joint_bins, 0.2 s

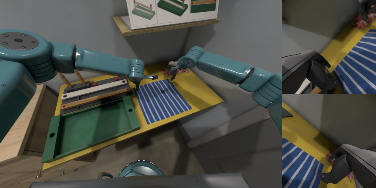R joints 87 40 -81 84 55 -58 41, 660 -215 58, 1 0 -100, 99 16 0, 27, tips 15 18 124, 15 76 125, 7 44 74. L joints 109 8 -114 90 59 -72 104, 580 13 57, 0 0 -100, -98 -20 0, 28, tips 15 -17 124, 16 -77 126, 6 -44 75. Torso joints 214. Base. Head -2 52. Camera 183 -2 480, 62 -2 -79, -4 -100 0

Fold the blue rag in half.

128 156 123 166 134 132 124 72 128 128 128 128 128 128 128 128 128 130 123 132 151 127 108 154 74 128 128 128 128 128 128 128 128 128 128 128 128 128 128 128
